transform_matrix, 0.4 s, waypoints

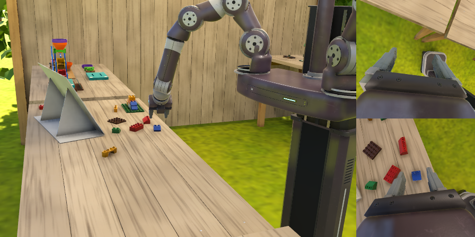R 240 -560 80, -27 -61 -74, -91 41 0, 56. L 261 496 244, 37 -13 -92, -10 -99 10, 94. Base. Camera 1042 798 543, -53 -80 -29, -84 55 3
right matrix: -0.304 -0.912 -0.274 0.240 -0.679 0.409 -0.609 -0.560 0.668 0.000 -0.744 0.080; gripper: 0.056
left matrix: 0.924 -0.100 0.369 0.261 -0.054 -0.990 -0.133 0.496 0.379 0.103 -0.920 0.244; gripper: 0.094
base: 0.000 0.000 0.000

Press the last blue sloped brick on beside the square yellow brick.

right matrix: -0.321 -0.902 -0.290 0.238 -0.671 0.432 -0.602 -0.574 0.668 0.001 -0.744 0.026
left matrix: 0.924 -0.100 0.369 0.262 -0.055 -0.990 -0.132 0.495 0.379 0.102 -0.920 0.244
